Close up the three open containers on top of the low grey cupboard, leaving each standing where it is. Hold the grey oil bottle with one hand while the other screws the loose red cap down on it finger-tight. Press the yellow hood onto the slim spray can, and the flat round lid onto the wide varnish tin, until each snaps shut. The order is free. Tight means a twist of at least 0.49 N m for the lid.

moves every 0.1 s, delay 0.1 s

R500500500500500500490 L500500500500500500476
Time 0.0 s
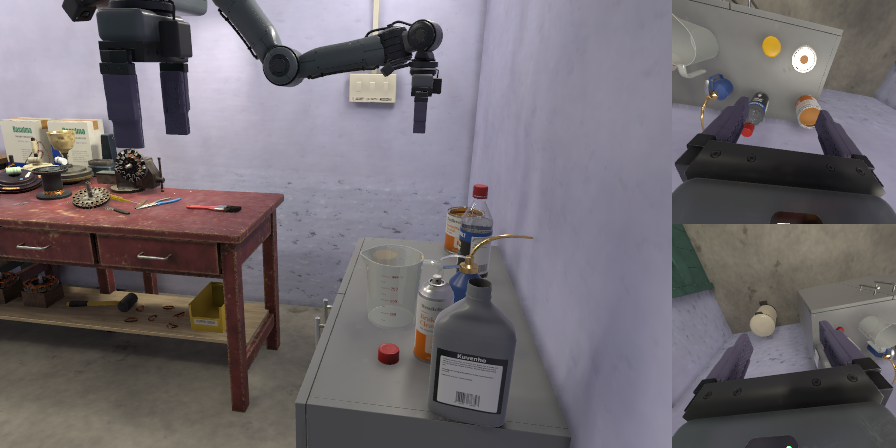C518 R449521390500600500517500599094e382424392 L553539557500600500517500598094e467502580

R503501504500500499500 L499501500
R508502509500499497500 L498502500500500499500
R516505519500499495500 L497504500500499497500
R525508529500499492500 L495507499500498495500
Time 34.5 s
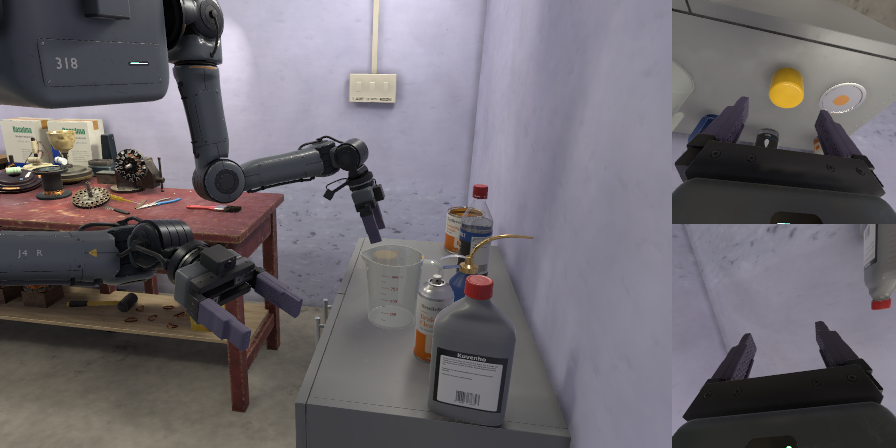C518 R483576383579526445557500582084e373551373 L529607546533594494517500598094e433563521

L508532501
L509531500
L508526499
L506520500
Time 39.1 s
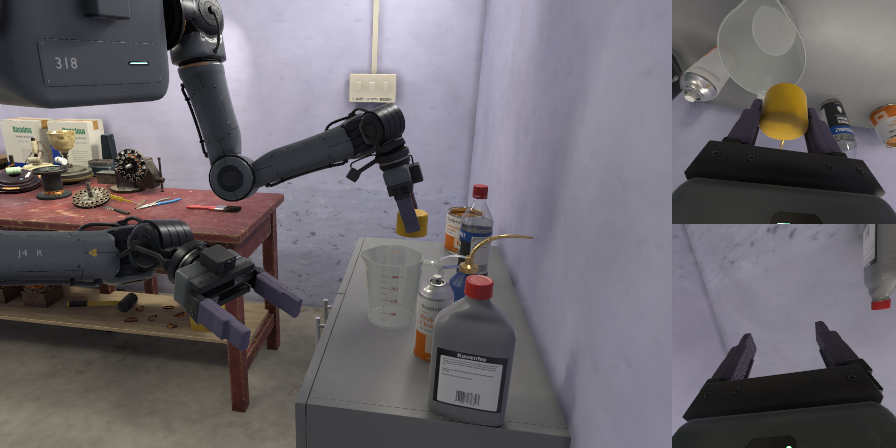C518 R483576383579526445557500582084e373551373 L543580485533594494517500598059e450558508

L507499450e523492501
L508498450e525491499
L508498452500500500500e525489496
L506498455e524488493
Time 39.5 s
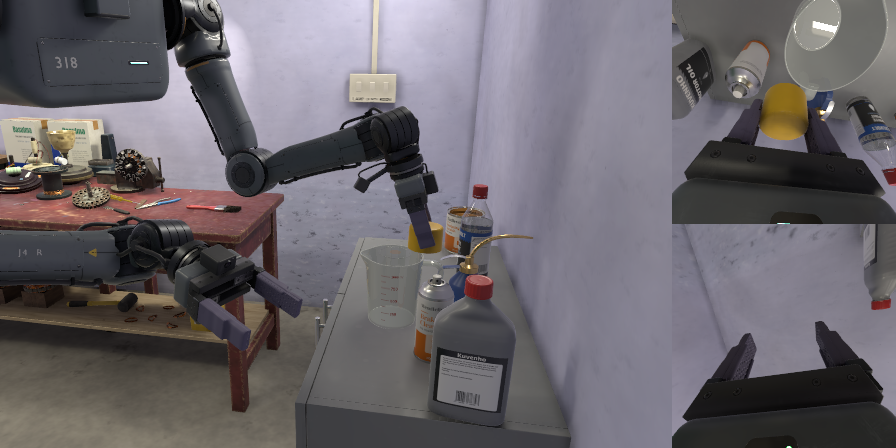C518 R483576383579526445557500582084e373551373 L546579463533594494517500598059e460554508

L505499466e518490493
L503499479
L501500491
hold
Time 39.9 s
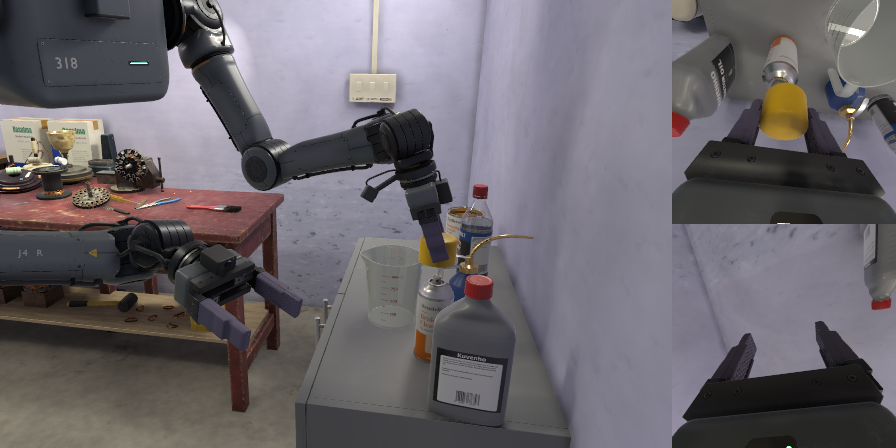C518 R483576383579526445557500582084e373551373 L547579450533594494517500598059e466551506

L500500500
hold
hold
L500503499
L500508497
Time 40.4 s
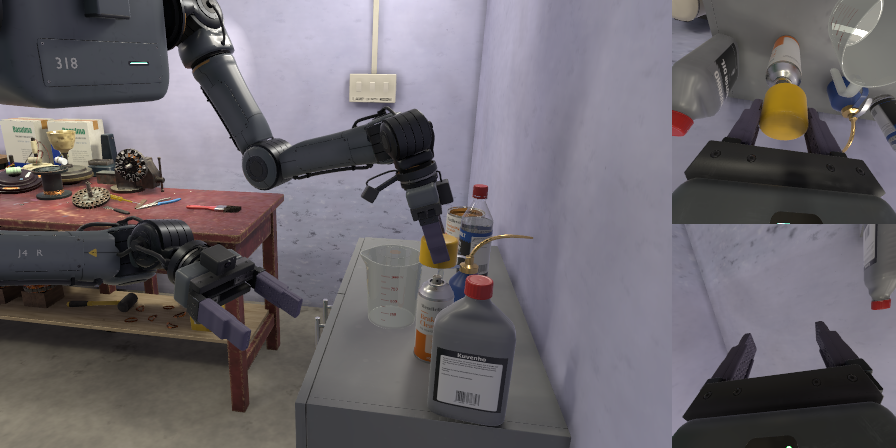C518 R483576383579526445557500582084e373551373 L547580449533594494517500598059e466551506

L500513497
L500517496
L500518498
L500517499500500500490
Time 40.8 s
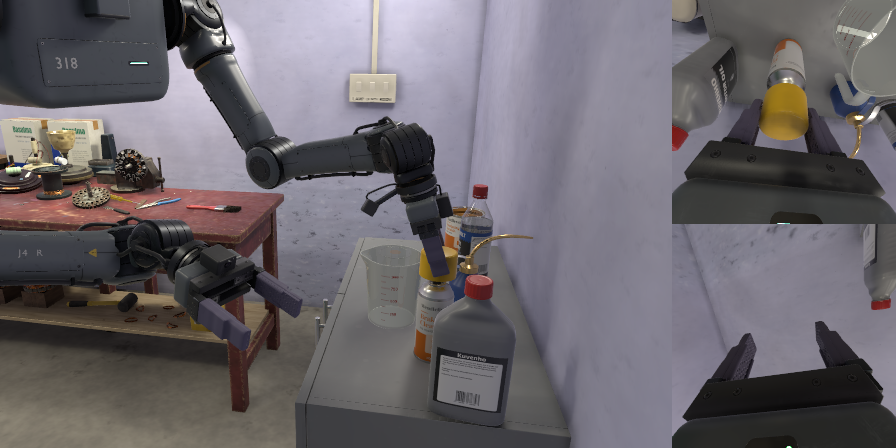C518 R483576383579526445557500582084e373551373 L547586448533594494517500598060e468551509

L500515500500500500490
L500511500499500499490
L500507501499500500490
L500505501500500500490
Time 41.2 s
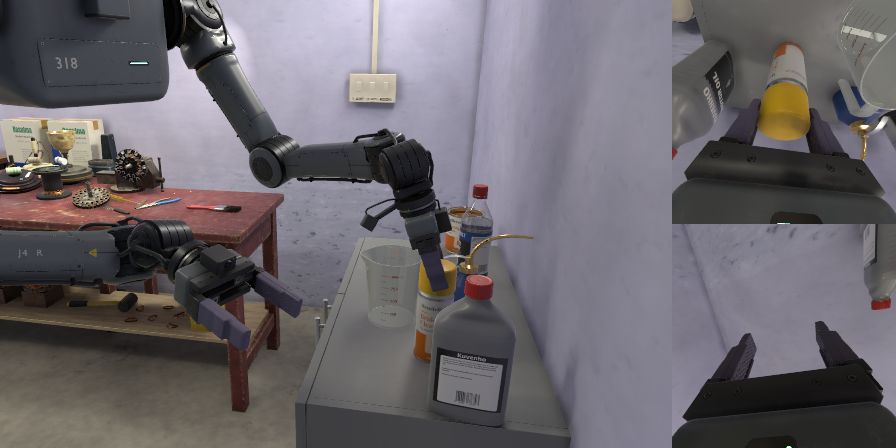C518 R483576383579526445557500582084e373551373 L547592448533594494517500599064e468551512

L500504499500500500490
L500505499
L500506500
L499508500
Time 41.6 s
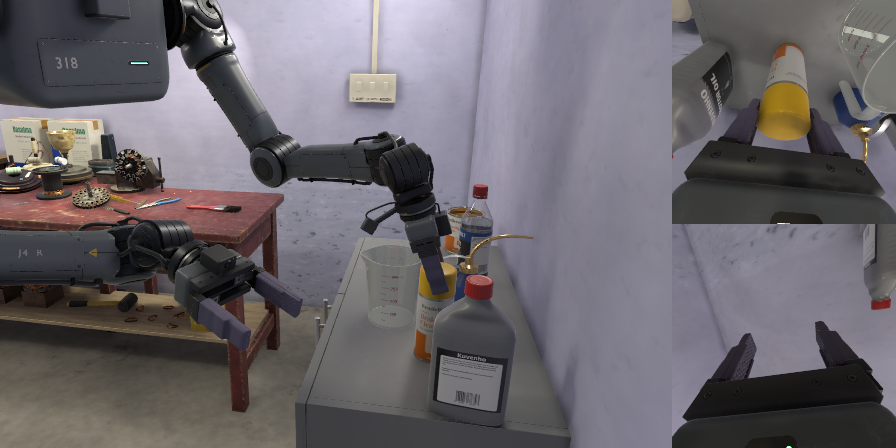C518 R483576383579526445557500582084e373551373 L548593448534594494517500599065e469550513

L499509501
L499509500
L499508500
L499506501
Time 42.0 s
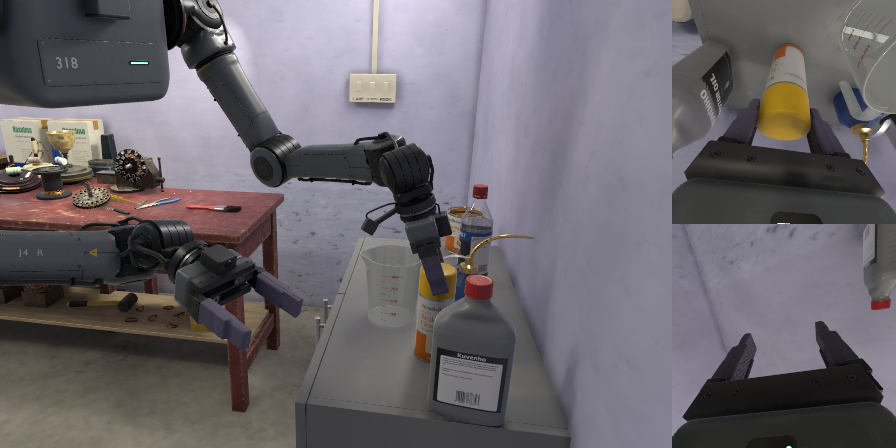C518 R483576383579526445557500582084e373551373 L548593448534594494517500599065e469550513

L499502501
L499499500
L499497500
L500495500
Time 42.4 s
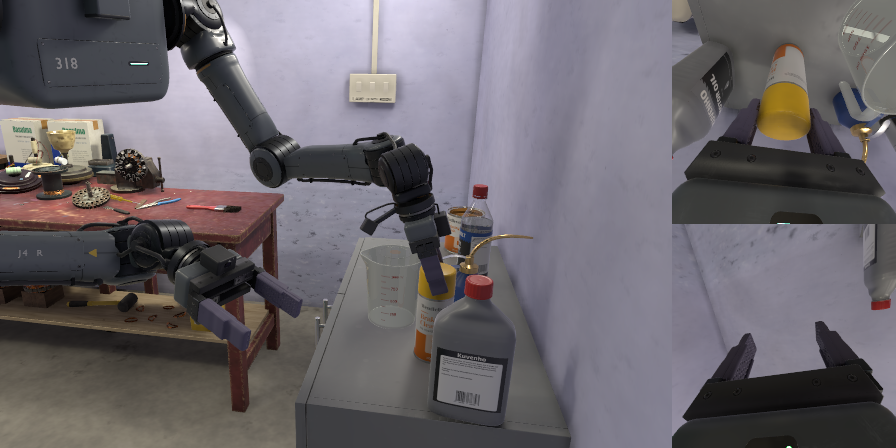C518 R482576383579526445557500582084e373551373 L547593448533594494517500598065e468551513

L501495499
hold
hold
hold
L500503500
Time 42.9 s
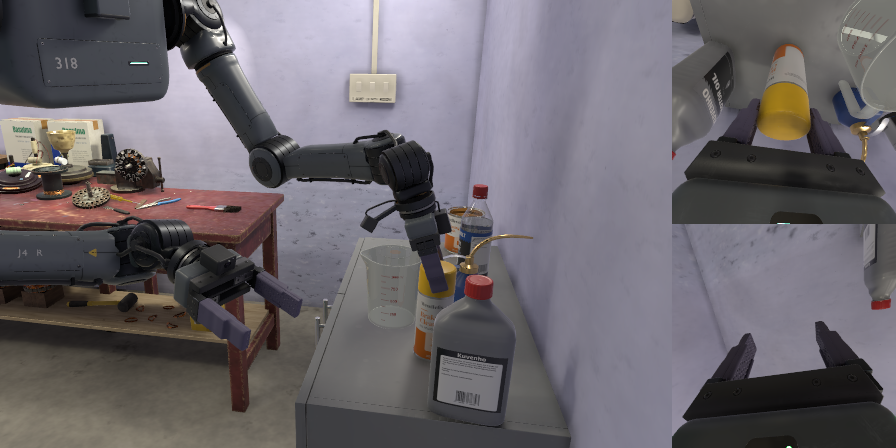C518 R482576383579526445557500582084e373551373 L547592448533594494517500598065e468551512

L500506500500500500529
L500505501
hold
hold
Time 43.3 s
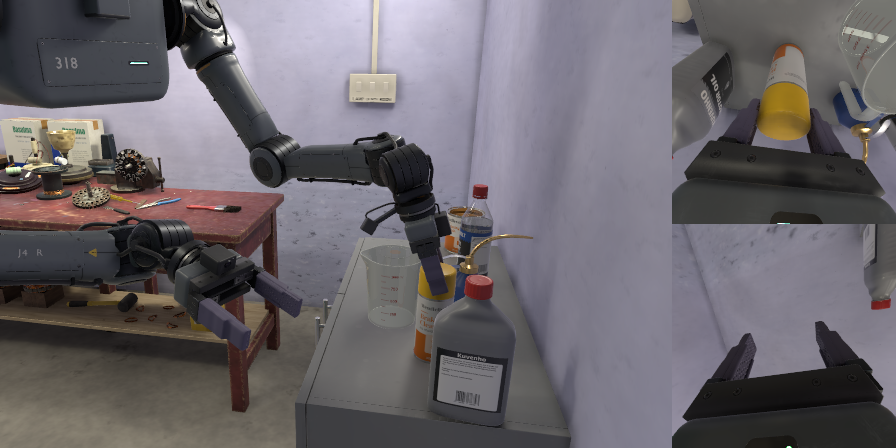C518 R483576383579526445557500582084e373551373 L547593448533594494517500599065e468551513

L500502500
hold
hold
hold
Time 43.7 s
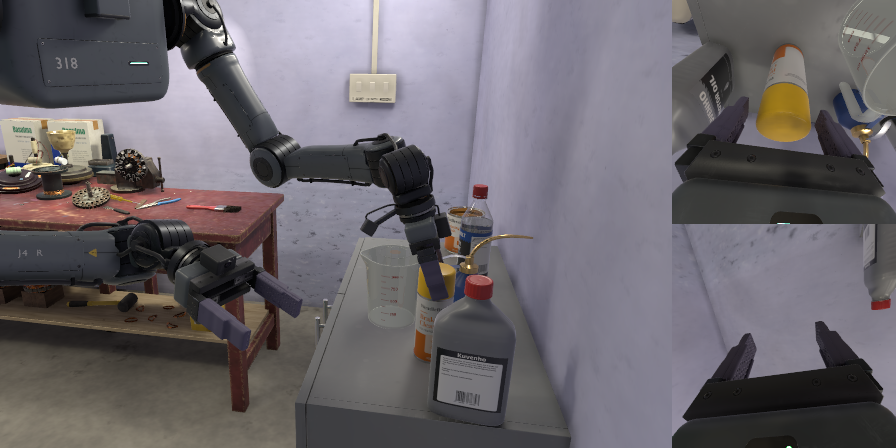C518 R483576383579526445557500582084e373551373 L547593448533594494517500599094e469551513

L498495500
L496488500
L493478500
L490470501
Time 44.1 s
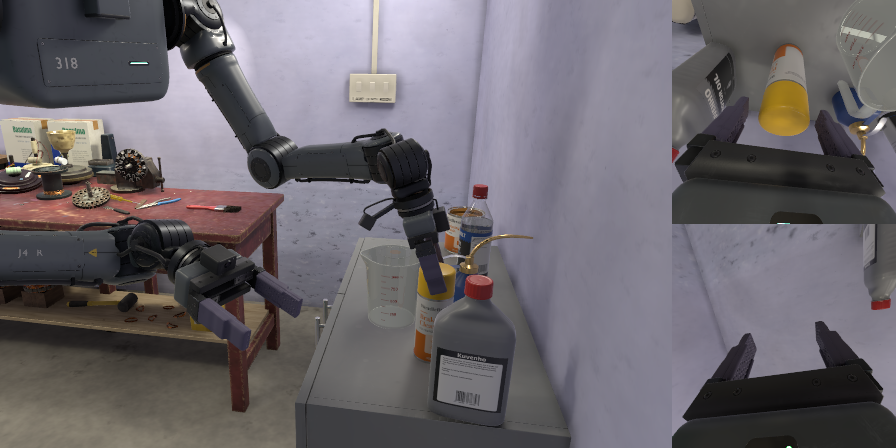C518 R483576383579526445557500582084e373551373 L546588448533594494517500599094e466552511

L487468499499501498500
R500500500500500500460 L484471495498502494460
R500500500500500500460e498502504 L479480485496505487460
R500500500500500500460e496504506 L475489477494508482460
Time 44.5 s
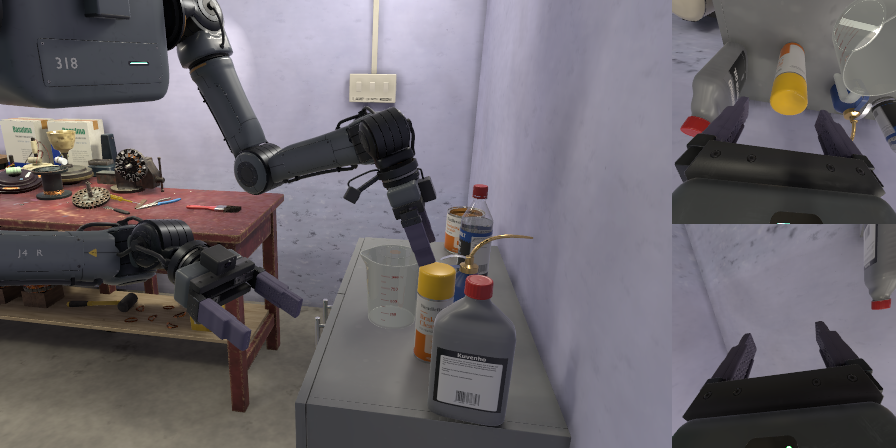C518 R483576383579526445557500582084e372551374 L539575445543590489521502598094e461555512

Re497503505 L476497478493508484500
L481501482494507487460e532482547
R501499499500500500460 L485501482495506489460e540473540
R501500500500500500460e497502505 L485502483495506489460e541466531
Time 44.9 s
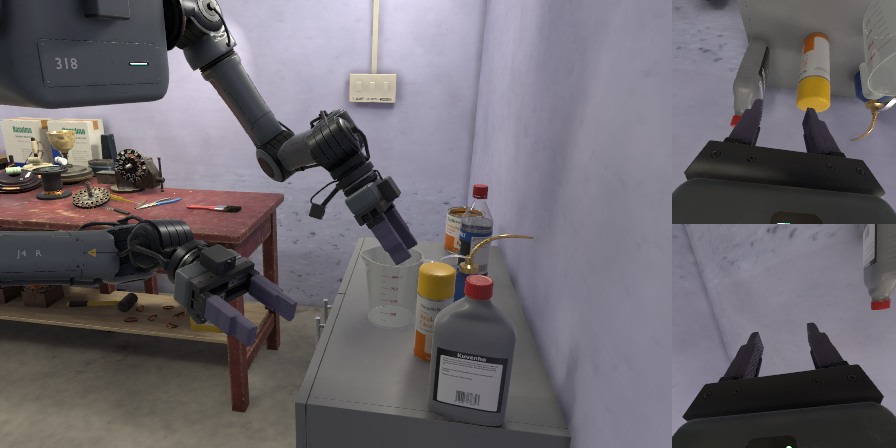C518 R483576383579526445557500582048e371552375 L529574436560577477532504595054e474547532

R500500500500500500466e496503506 L484502485495506490460e542460523
L485503488495505490500e541457512
L488502487495504490500e538457500
L488501488496504491500e534457490
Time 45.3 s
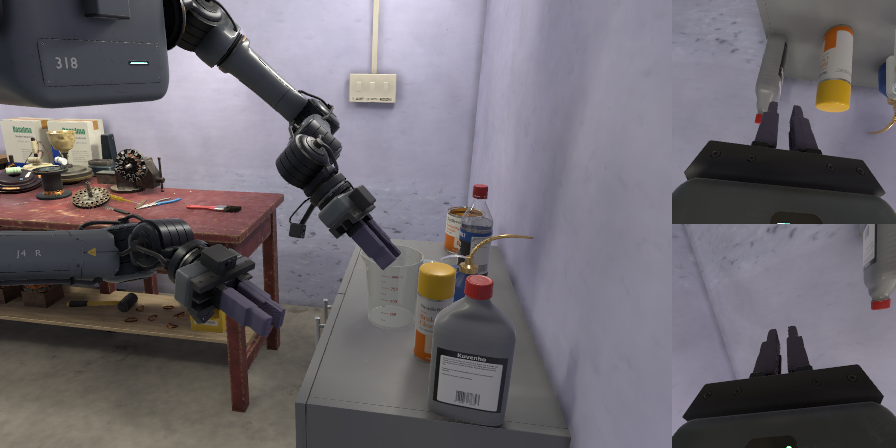C518 R483576383579526445557500582014e370552376 L522575429569564466540505592014e492529537

Re498502504 L487501489496505491500e530457480
L486502488496505491500e526459470
L486502488496505490500
L484501486496505489500
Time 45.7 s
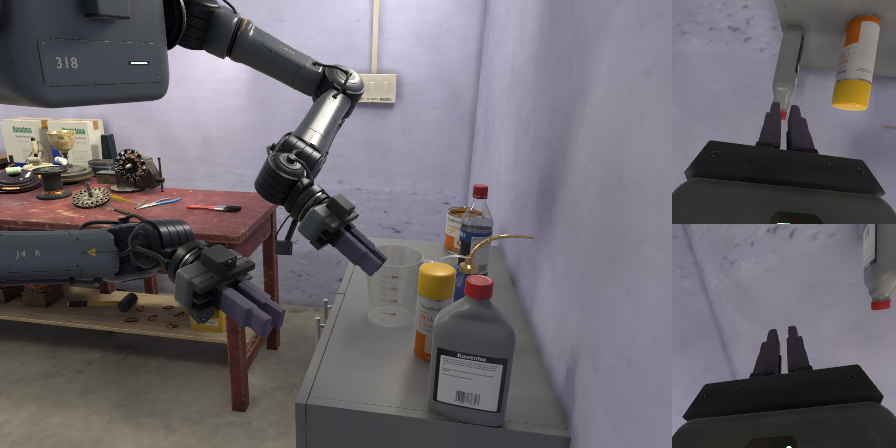C518 R483576383579526445557500582014e369553377 L516575424574551457547505588014e504510524

Re497503505 L484501485496505489500
L483502485496505488500
R499501501500500500500 L483501486496505489500e489469432
L487502488497503492500e488476453
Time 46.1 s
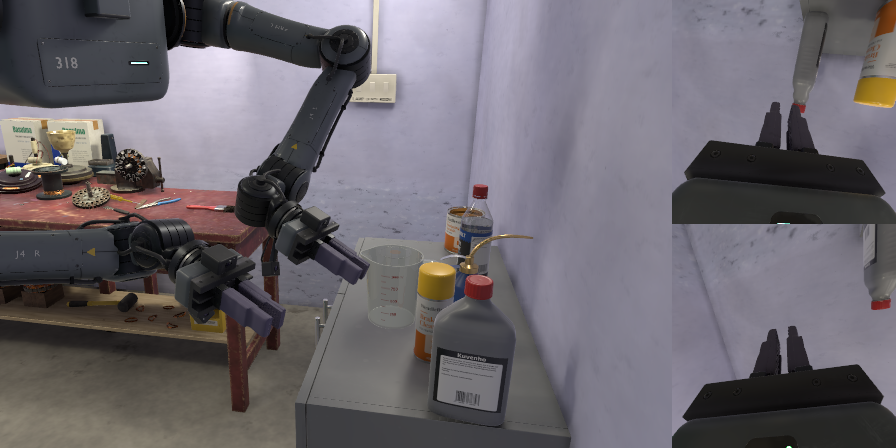C518 R483576383579526445557500582014e368554378 L508576417578535448555502584014e503493494

L492501494498501495500e492483475
R500500501 L496499498499501497500e496489488
L496499497499501497500
L495500496499501497500
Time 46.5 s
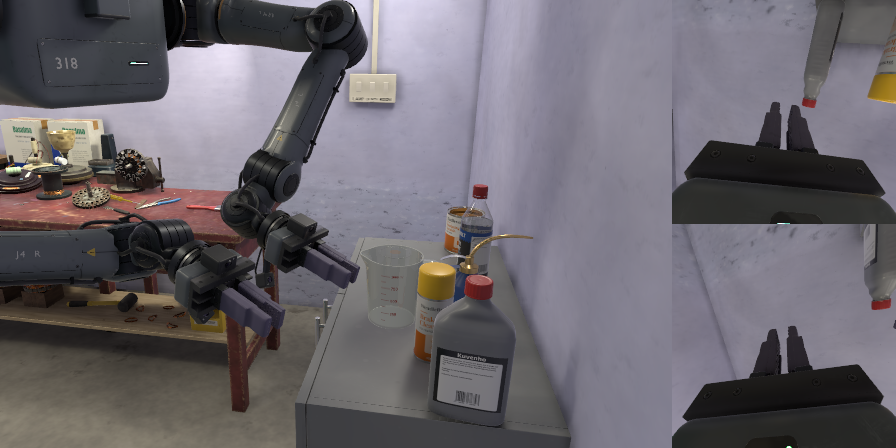C518 R483576383579526445557500582014e368554378 L506576415579527445557500582014e500488485

hold
L499500500
hold
hold
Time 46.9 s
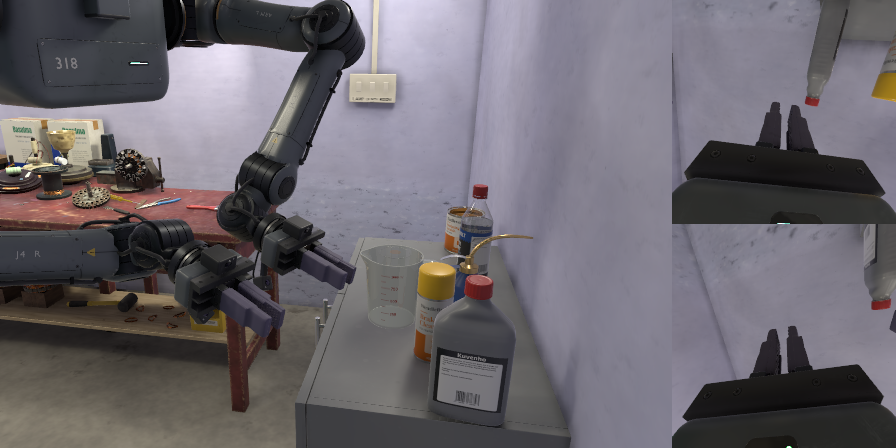C518 R483576383579526445557500582014e368554378 L505576415579526445557500582014e499488483

B500501501
B498508504
B494521510
B489535517
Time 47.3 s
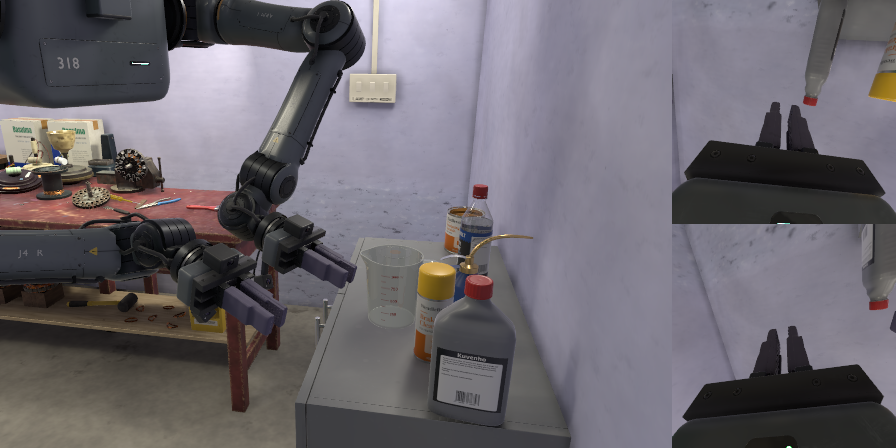C518 R485575387580526446556500583014e371554382 L506575419580526446556500583014e500488489

B486545522
B484552525
B483554527
L500500500 B484551526
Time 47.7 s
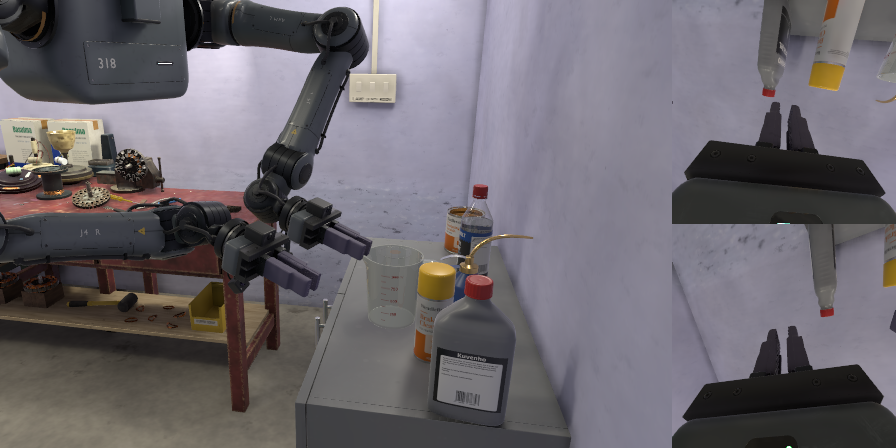C518 R496576419584526452550500587014e383554404 L516576452584526452550500587014e504488520

B486545522
B489535517
B493521511
B497509505
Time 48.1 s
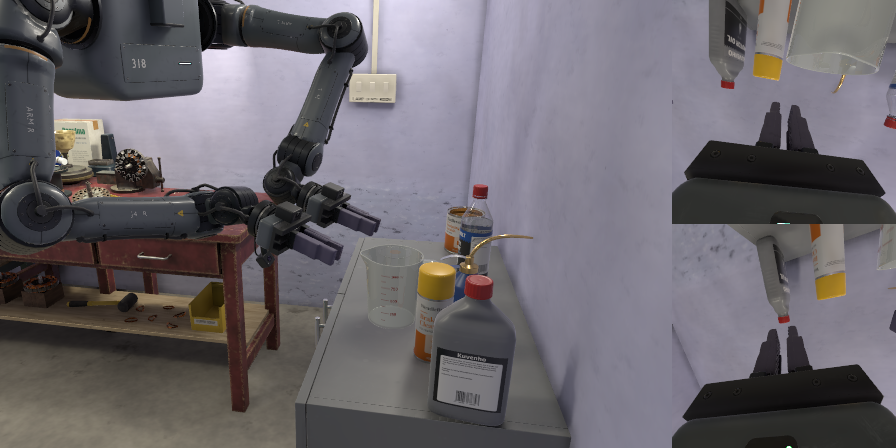C518 R503576443586526457545500589014e390554420 L520576477586526457545500589014e504488543

B499509505
B498521510
B495536517
B492548523
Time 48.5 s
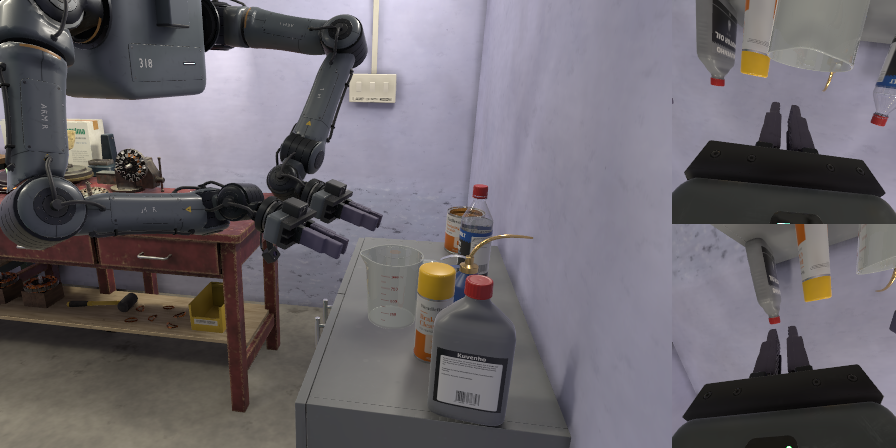C518 R507576453588526459542500591014e395554428 L523576487588526460542500591014e506488555

B491555526
B491556526
B492553525
B493546522
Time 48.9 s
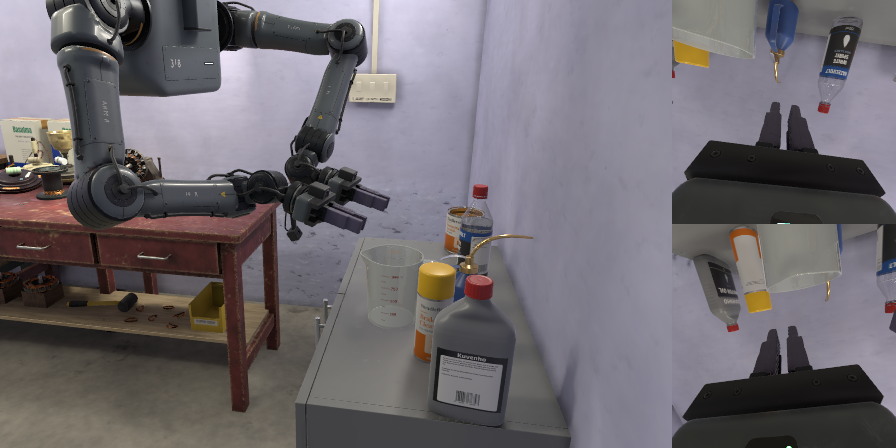C518 R517576487591526467535500594014e408554453 L531576523591526467535500594014e507488588

B495535517
B497521510
B499509504
B500510505
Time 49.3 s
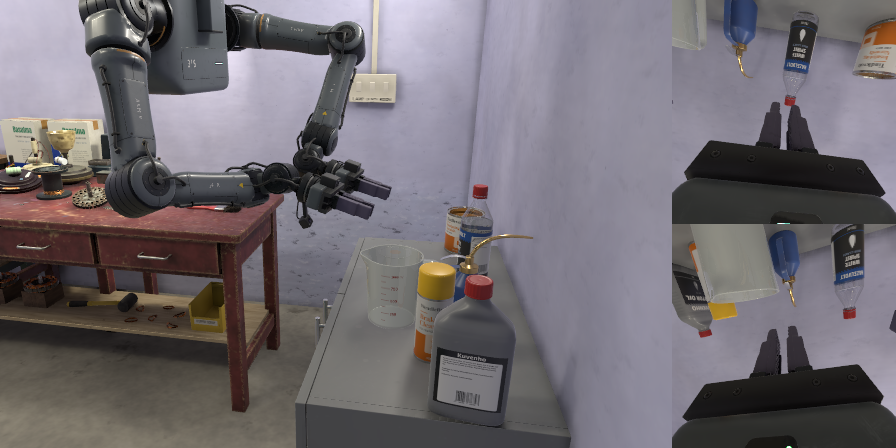C518 R520576503592526470532500595014e412554465 L533576539592526470531500595014e507488603

B500522511
B500538519
B500550524
B500556527
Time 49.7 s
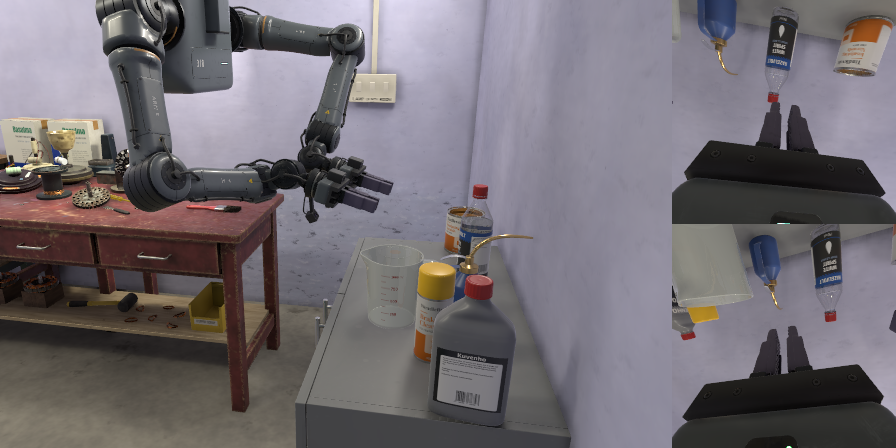C518 R527576523593526475526500596014e421554479 L537576560593526475526500597014e509488623

B499557527
B499553525
B500545522
B499524516
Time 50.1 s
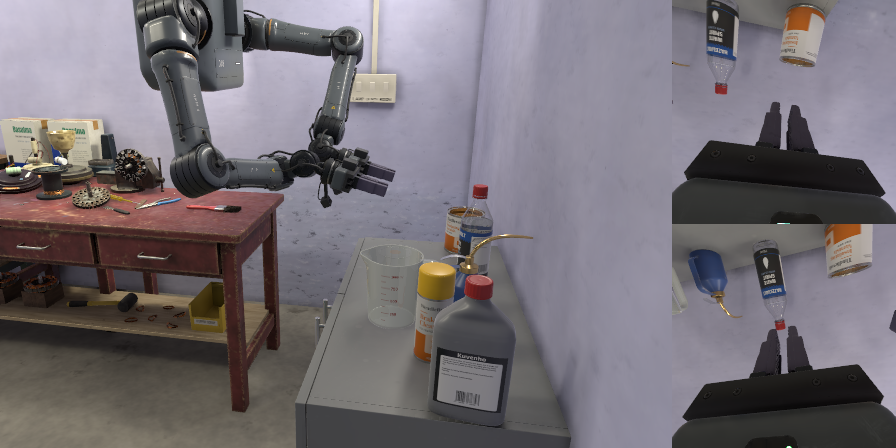C518 R534576556595526482519500598014e432554504 L542576594595526482519500598014e508488654

B499505509
hold
hold
hold
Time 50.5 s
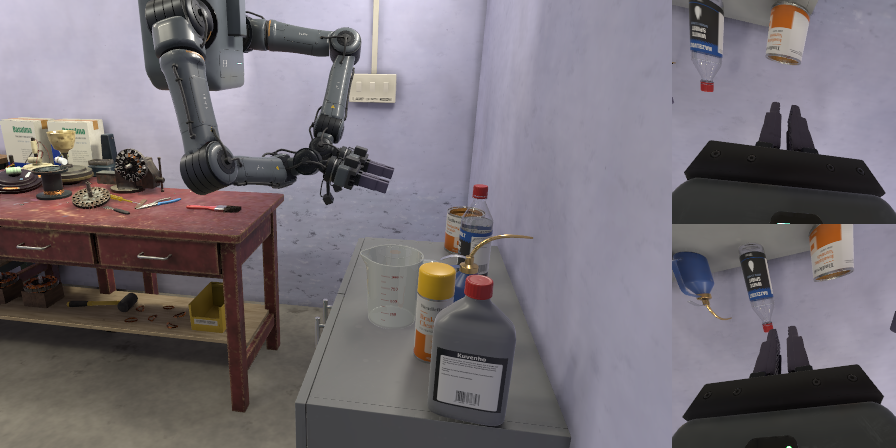C518 R535576558595526483517500598014e433554506 L542576596595526483517500599014e507488656

hold
hold
hold
hold
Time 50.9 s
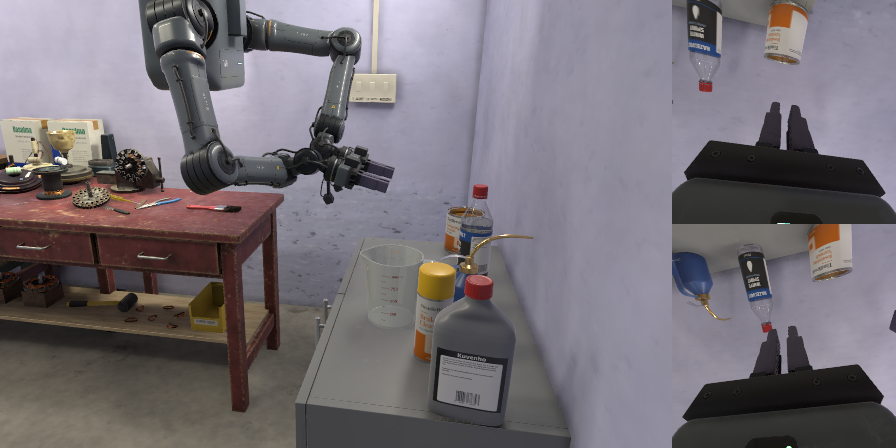C518 R535576559595526483517500598014e433554506 L542576596595526483517500599014e507488656

R502508500500500502500 L502508500500500502500
R504518499501500505500 L504519499501500505500
R507532499502500509500 L506533500502500510500
R509545499502500513500 L509544500502500513500
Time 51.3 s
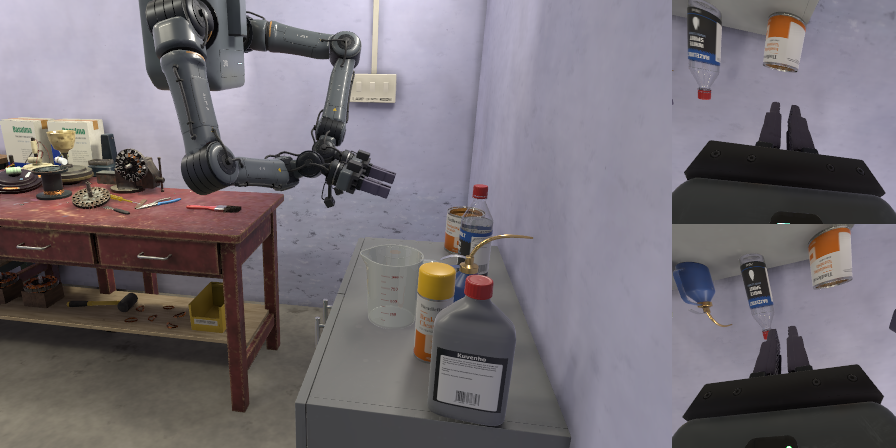C518 R537584558593533484517500598014e434554506 L543584596593534484517500599014e507494659

R510552499503500515500e505499502 L510551500502500515500
R510553497503500516500 L510554499503500516500
R510551497503499516500 L510553499503501516500e489533505
R508548499503499515500 L508548499502501514500e490526497
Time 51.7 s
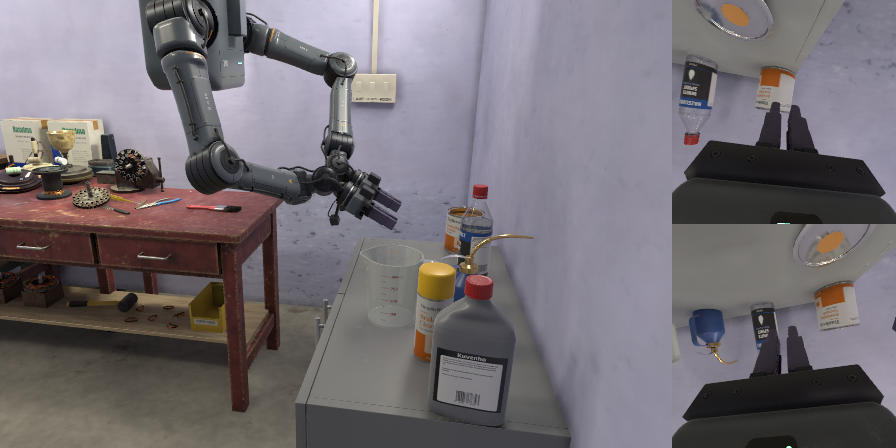C518 R541607558583554485518500598014e436554509 L548607596583555486517500599014e502509664

R506536499502500511500 L506535499501500511500e492519495
R503523499501500507500 L503523500501500508500
R501511500501499504500 L501511500
hold
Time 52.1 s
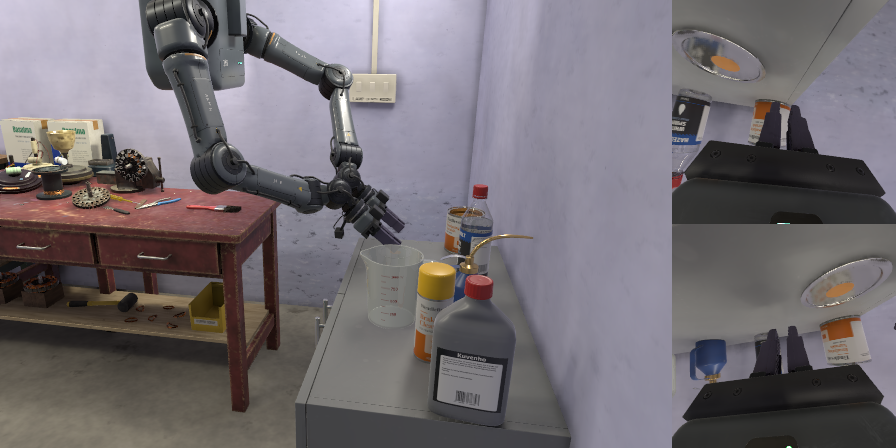C518 R543618557576564487517500598014e436555512 L550618596576564487517500599014e500515662

R500500500
hold
hold
hold
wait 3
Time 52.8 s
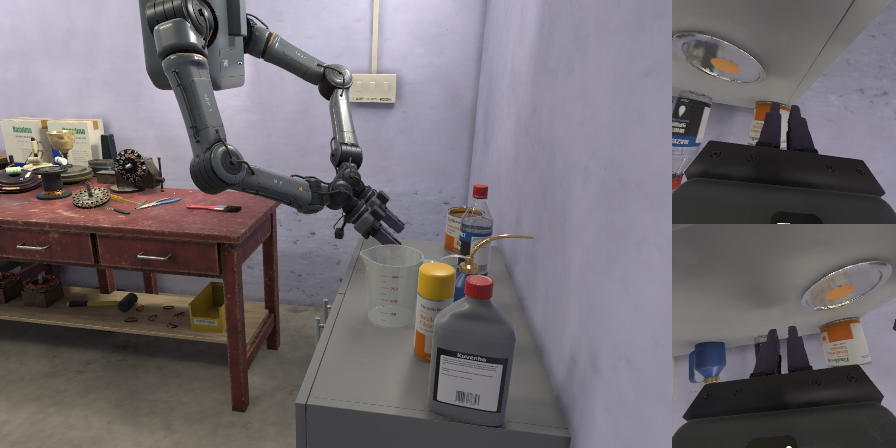C518 R543618557576564487517500599014e436555512 L550618596576564487517500599014e500515662

R500502500 L500502500
R500504500 L499505499e497507501
R500508501 L497509498e494512501
R499512502 L497512499
R499512503 L498513499
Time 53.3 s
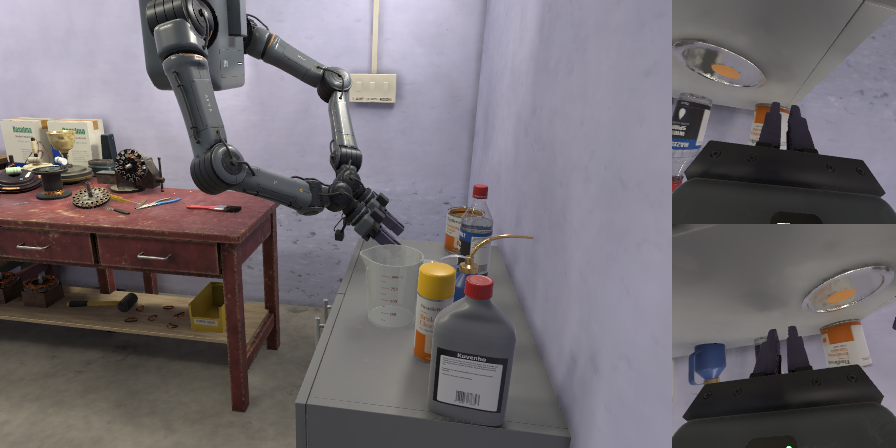C518 R543621557575564487517500599014e437556513 L549621595576564487517500599014e498519662

R499512501 L499512499
R499510500 L499510499
R500508501 L499508499
R500505501 L500506499
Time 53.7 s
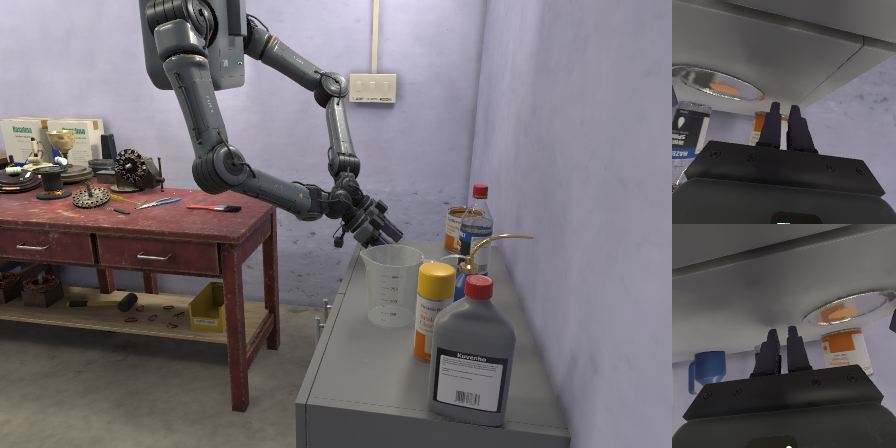C518 R543626558576564487517500599014e437556516 L549626595576564487517500599014e496522660

R501503501 L500504500
L500503500
R501502502 L500503499
R501502503 L499503497
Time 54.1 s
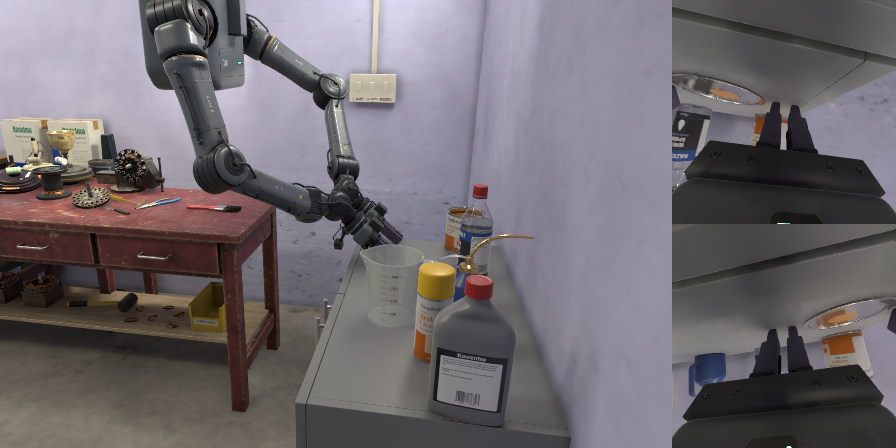C518 R543626558576564487517500598015e437556516 L549627594576564487517500599014e496523659

R501502505 L499503495
R501502506 L499503493
R502502506 L499503493
R501502506 L499503494
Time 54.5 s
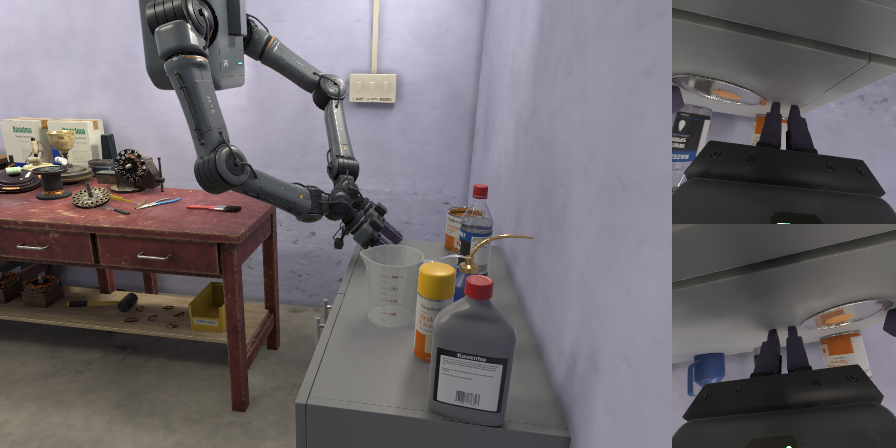C518 R543626559576564487517500598015e437557517 L548627593576564487517499599013e495523659

R501502505 L499503494
hold
hold
R501499503 L499500495
R501495503 L499496495
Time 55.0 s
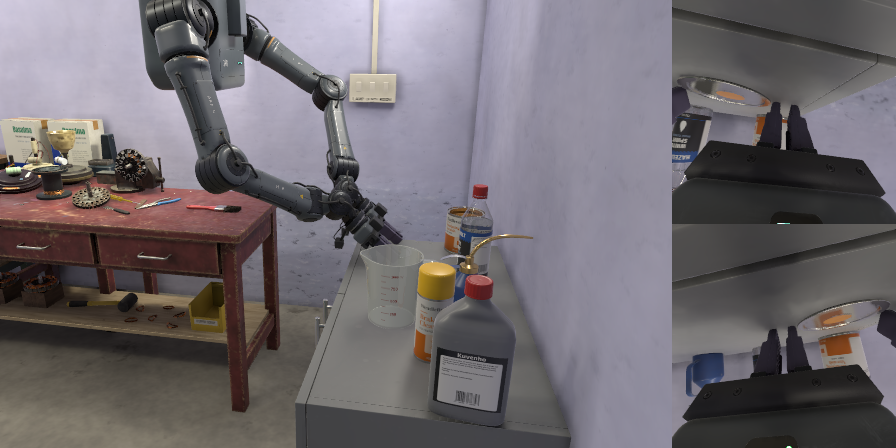C518 R543626560575564486518500598013e437557518 L548627593576564488517499599013e495524658

R501488503 L499488495
R502481504 L501481497e508487507
R507475505 L505476498e510483509
R512471505 L510471498e509483511
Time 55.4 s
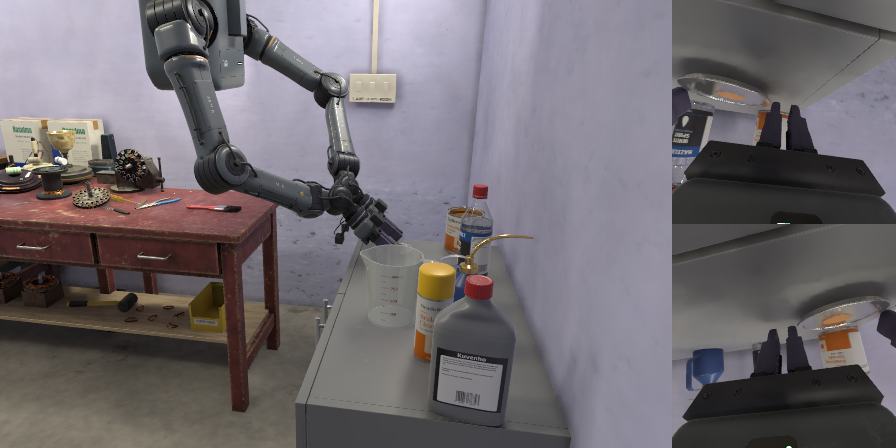C518 R544621560575564486518501598013e438556515 L549621593576564488517499599013e498519662

R518467506 L516467499e508482514
R522465507 L521465500e508481514
R525463508 L523464501e508481513
R525463508 L523464501e507481512
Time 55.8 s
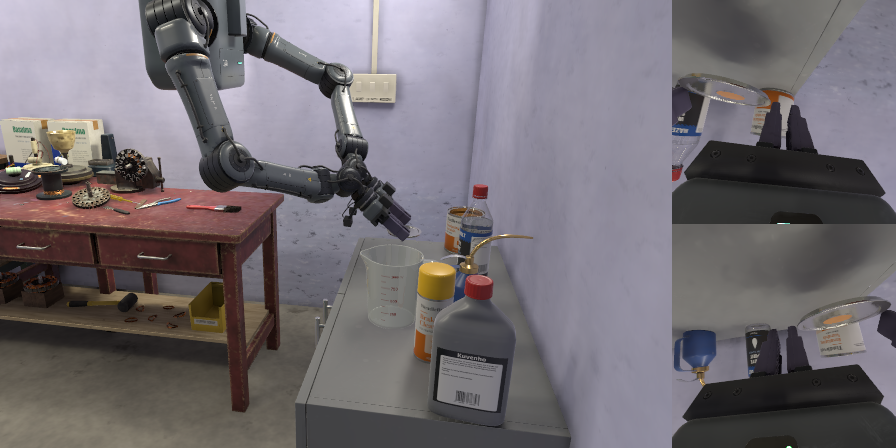C518 R552607561575564486518501598014e443554515 L557607594576564488517499599013e501511668

R525463508 L523464500e506482511
R525466507 L524466500e505484509
R530474508 L529474501e504487504
R535483509 L534483502e503491498
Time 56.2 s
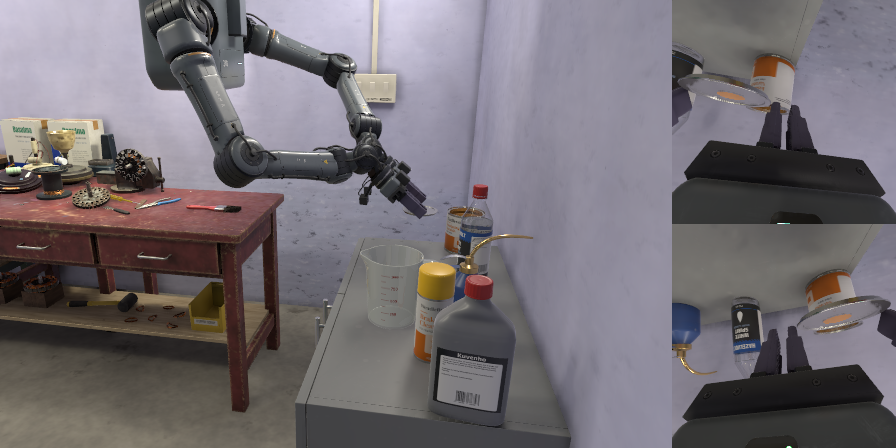C518 R563592563575564486518501598013e451551518 L568593596576564488517499599013e504504671

R539491510 L538491503e503494491
R541496510 L540496503e502497488
R541498510 L540497503e501500485
R538498510 L536498503e500502484
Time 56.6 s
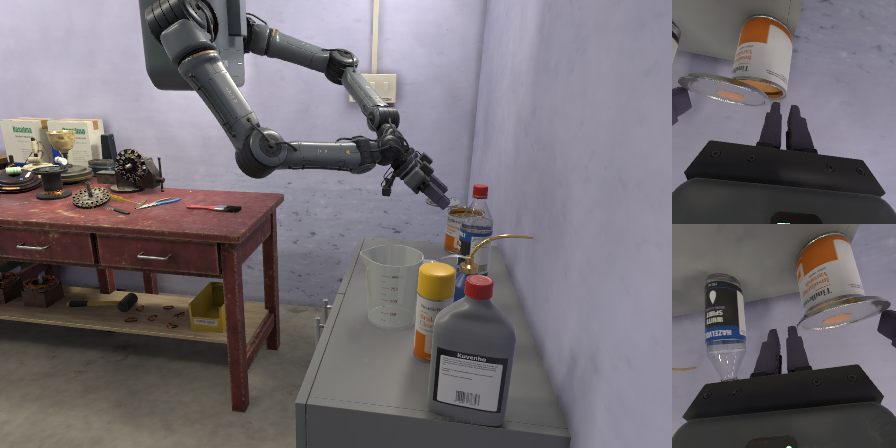C518 R580590566575564486518501598014e463546529 L585590599576564488517499599013e504503667

R528498508 L527499501e500502486
R517498506 L517499500
R508499504 L507499498
R503499504
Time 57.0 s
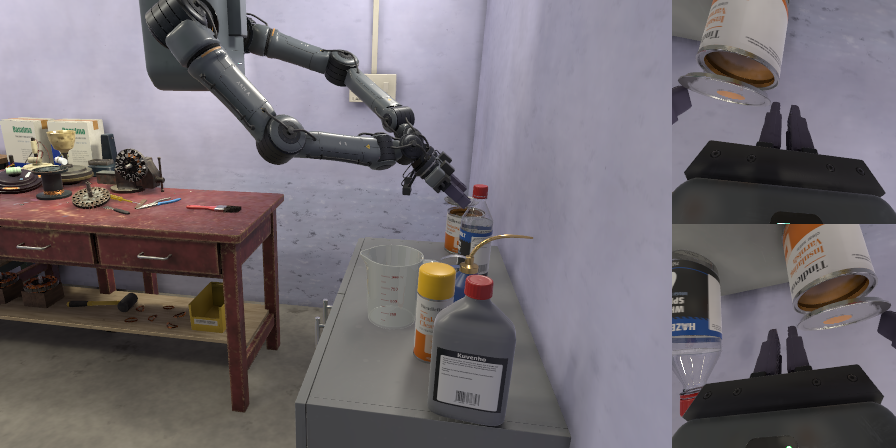C518 R591589568575564486518500598014e469542536 L596589600576564488517499599013e504504662

hold
hold
R501501503 L500502496
R503503503 L501504496
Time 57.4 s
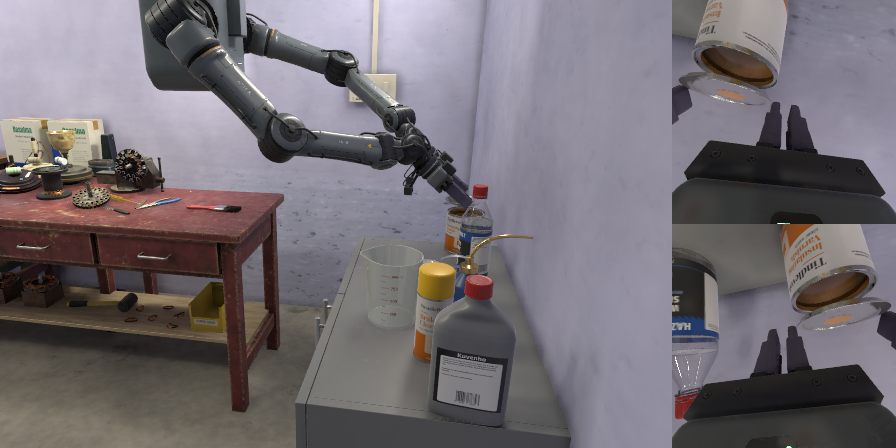C518 R591590568575564486518500598014e469542536 L596590600576564488517499599013e504504662

R504506502 L502508496
R505509502 L504511496
R505511503 L504511496
R505510503 L503510497
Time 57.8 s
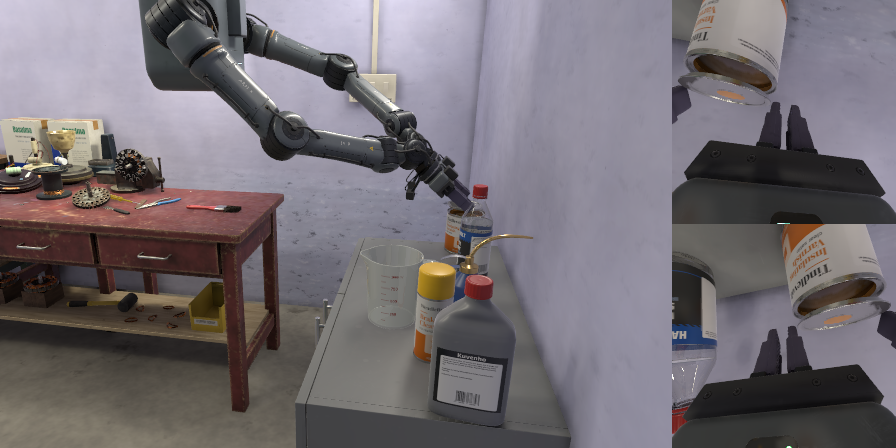C518 R593594567575564486518500598014e471540539 L598594600576564488517499599013e503508658

R503508503 L501509497
R501505503 L500507496
R501503503 L499504496
R501501503
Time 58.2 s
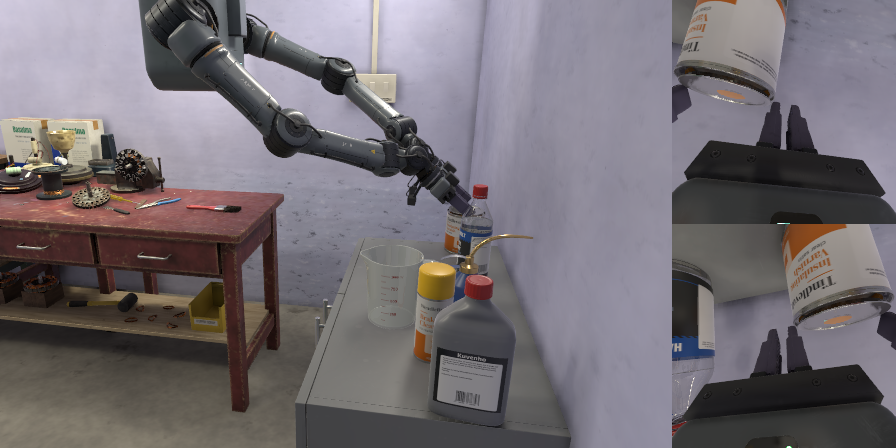C518 R594597567575564486518500598014e472539541 L599597600576564488517499599013e502510656

L499501498
R500501502 L499501499
R499500500 L500500501
R499499498 L500499503
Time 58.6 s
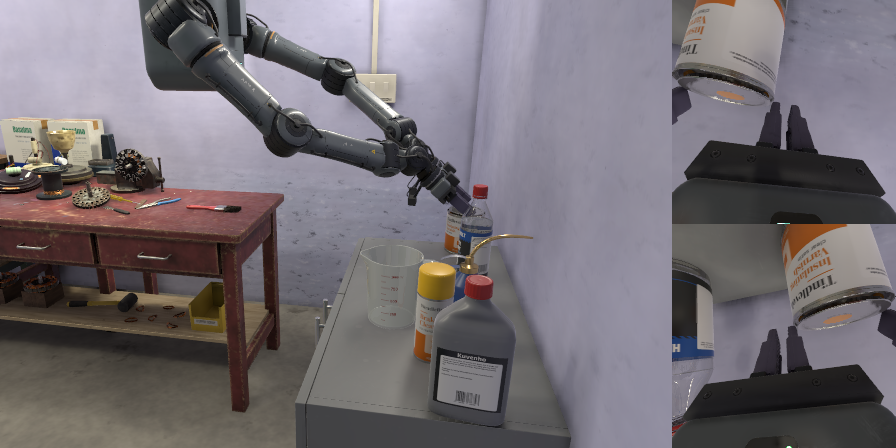C518 R594597567576564487517500599014e472540540 L599597601576564487517500599014e502510656

R500497498 L500496503
R501495499 L501494502
R501494502 L501494499
R501495505 L499495495
